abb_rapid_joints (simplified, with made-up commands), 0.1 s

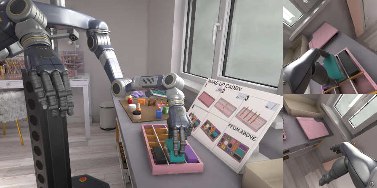R joints 81 68 -65 127 54 -100 49, 401 -331 1013, 0 0 -100, 94 -34 0, 96, tips 15 -12 123, 21 106 124, 4 106 125, -13 107 122, -28 104 102. L joints -16 46 2 53 25 -72 -45, 608 -29 815, -1 -2 -100, -54 84 -1, 85, tips 15 0 125, 24 -101 126, 7 -99 126, -10 -43 56, -22 -41 51. Torso joints 558. Base. Camera 762 -610 1143, -43 87 -24, 89 45 2
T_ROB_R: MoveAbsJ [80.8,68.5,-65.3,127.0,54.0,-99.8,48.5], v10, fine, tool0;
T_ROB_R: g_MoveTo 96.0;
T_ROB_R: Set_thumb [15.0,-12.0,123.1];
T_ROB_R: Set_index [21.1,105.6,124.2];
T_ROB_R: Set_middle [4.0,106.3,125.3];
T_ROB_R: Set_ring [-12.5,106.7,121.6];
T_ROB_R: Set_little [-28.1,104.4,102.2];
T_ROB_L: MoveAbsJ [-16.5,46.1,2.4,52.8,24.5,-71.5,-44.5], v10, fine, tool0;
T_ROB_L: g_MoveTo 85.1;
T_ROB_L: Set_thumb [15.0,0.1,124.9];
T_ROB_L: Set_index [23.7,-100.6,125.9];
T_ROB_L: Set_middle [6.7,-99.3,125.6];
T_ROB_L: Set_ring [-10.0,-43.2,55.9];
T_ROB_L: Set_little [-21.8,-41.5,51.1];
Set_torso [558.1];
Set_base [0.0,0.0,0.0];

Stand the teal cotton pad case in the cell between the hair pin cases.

T_ROB_L: MoveAbsJ [-16.5,45.0,2.6,50.9,25.1,-68.7,-46.0], v150, fine, tool0;
T_ROB_L: g_MoveTo 69.5;
T_ROB_L: Set_thumb [16.9,-31.6,123.9];
T_ROB_L: Set_index [22.5,-84.3,128.9];
T_ROB_L: Set_middle [6.5,-83.8,125.5];
T_ROB_L: Set_ring [-10.1,-43.5,55.6];
T_ROB_L: Set_little [-21.2,-40.7,51.4];
Set_base [-0.2,0.0,0.0];
